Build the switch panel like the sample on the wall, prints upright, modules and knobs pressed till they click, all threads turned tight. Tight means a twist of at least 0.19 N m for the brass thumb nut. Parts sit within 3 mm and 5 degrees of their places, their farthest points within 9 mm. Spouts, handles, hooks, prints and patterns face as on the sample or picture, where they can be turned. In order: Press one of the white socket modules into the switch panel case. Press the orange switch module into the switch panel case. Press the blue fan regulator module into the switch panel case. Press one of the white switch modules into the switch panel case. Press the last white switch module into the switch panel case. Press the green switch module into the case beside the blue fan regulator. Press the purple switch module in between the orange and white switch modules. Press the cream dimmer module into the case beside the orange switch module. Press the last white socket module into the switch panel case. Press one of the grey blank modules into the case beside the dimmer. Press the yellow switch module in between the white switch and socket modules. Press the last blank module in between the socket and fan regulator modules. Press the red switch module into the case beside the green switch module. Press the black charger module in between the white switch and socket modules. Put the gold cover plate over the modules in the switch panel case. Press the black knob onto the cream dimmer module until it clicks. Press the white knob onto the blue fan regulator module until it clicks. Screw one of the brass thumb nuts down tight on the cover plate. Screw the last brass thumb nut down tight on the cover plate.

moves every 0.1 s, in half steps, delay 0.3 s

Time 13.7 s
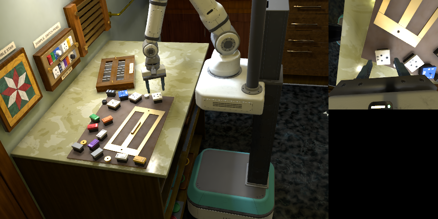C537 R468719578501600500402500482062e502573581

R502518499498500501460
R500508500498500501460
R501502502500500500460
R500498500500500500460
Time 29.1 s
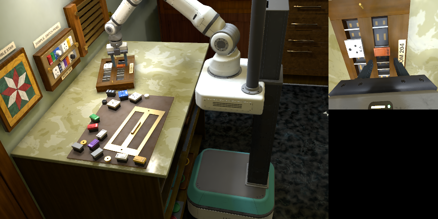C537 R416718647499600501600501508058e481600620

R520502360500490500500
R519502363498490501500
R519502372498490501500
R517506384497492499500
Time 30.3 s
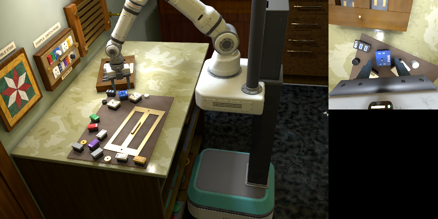C537 R424721589500600501597500523062e482589588

R500504500498502501500
R500512500
R500524500
R500530500
R500526500
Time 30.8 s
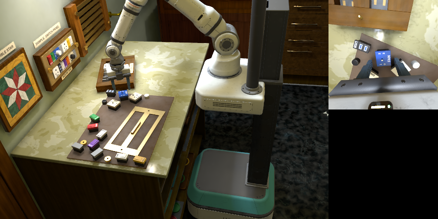C537 R424722589500600500598500522062e482589588

R500518500500500500460
R500508500500500500460
R502502499500500500460
R500500500500500500460
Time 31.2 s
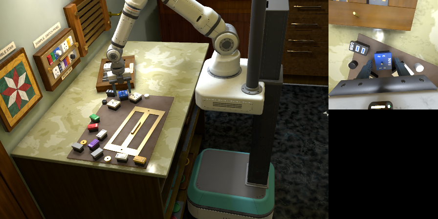C537 R424727589500600500598500522062e479592588

R500500500500500500460
R500500500500500500490
R500498500500500500490
R501490502500500500490
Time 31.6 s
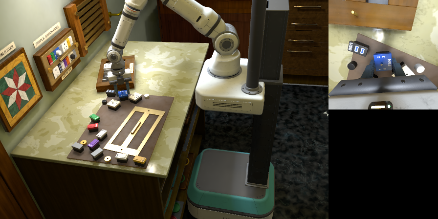C537 R424728589500600500598500522046e478593588

R498480505
R493460516500502500500
R483442530500504500500
R470434556500506500500
R457440579500508500500
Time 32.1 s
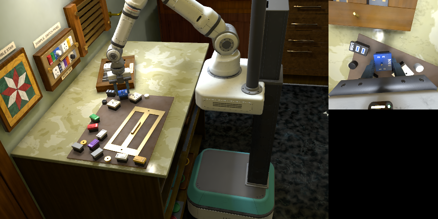C537 R424727589500600500598500522046e479592588

R445458598500510500500
R439478608500510500500
R438492613503510501500
R438498613503510501500
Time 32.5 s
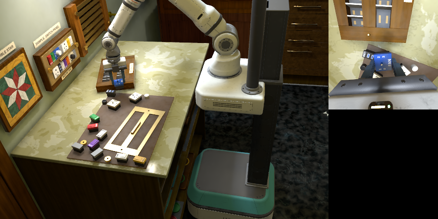C537 R420715597500600500598500519046e483588594

R443502603501510502500
R452506589500510500500
R464510566
R475512544501504502500
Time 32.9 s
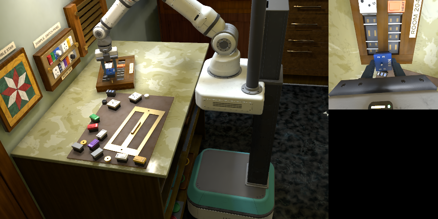C537 R405711623500600500599500511046e478596605

R487510521
R495506507
R498502501
hold
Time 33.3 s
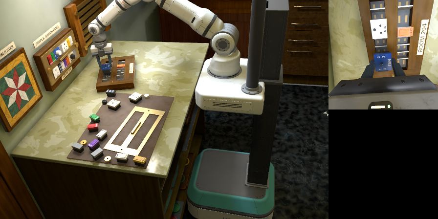C537 R397713637500600500600500506046e473606613

hold
hold
R502506499
R502512499501500497500
R500520500
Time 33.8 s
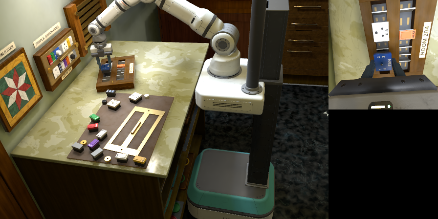C537 R396714638499600500600501505046e473607614

R499522498
R500522500
R500518500
R500518500
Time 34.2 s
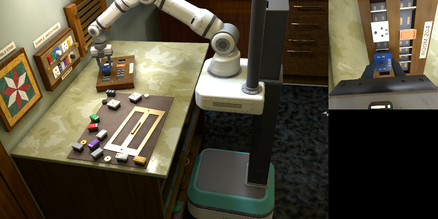C537 R396716638501600500600499505046e472608614

R502520499
R503522501
R503526501
R503530501
